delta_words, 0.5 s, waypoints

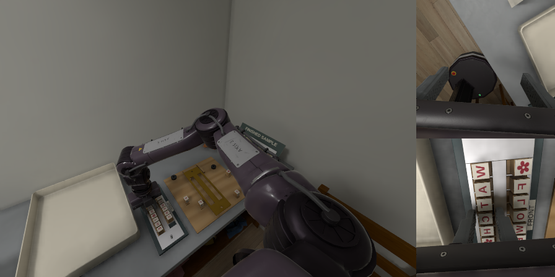R -243 624 370, 0 100 0, 80 0 60, 30. L -467 375 -32, 0 100 0, -1 0 100, 110. Base. Camera 666, 0 58 82, 100 0 0

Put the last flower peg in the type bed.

R right 22 up 43 away 14 cw 5 L right 0 tipaway 0 B500500500
